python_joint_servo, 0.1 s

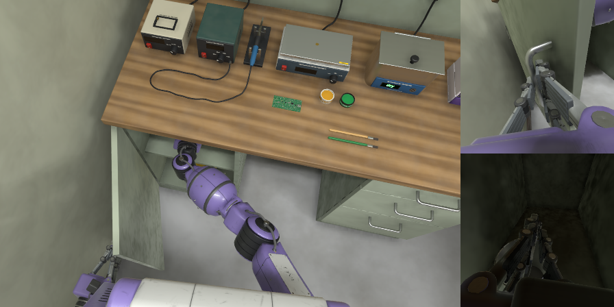R joints 94 -5 -55 35 -46 -46 112, 815 275 172, 96 18 -22, 13 -96 -24, 9. L joints -35 42 5 128 -123 -28 -21, 303 374 182, 96 -4 -26, -4 -100 -1, 9. Torso joints 202. Camera 248 15 1244, 37 8 -93, 22 -98 0
right.servo_j([1.645, -0.080, -0.959, 0.613, -0.797, -0.799, 1.961])
right.gripper.move(0.009)
left.servo_j([-0.617, 0.726, 0.085, 2.238, -2.144, -0.485, -0.373])
left.gripper.move(0.009)
torso.move(0.202)

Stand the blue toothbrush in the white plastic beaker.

right.servo_j([1.661, -0.100, -0.966, 0.563, -0.782, -0.776, 1.910])
right.gripper.move(0.000)
left.servo_j([-0.617, 0.721, 0.086, 2.239, -2.145, -0.484, -0.380])
left.gripper.move(0.000)
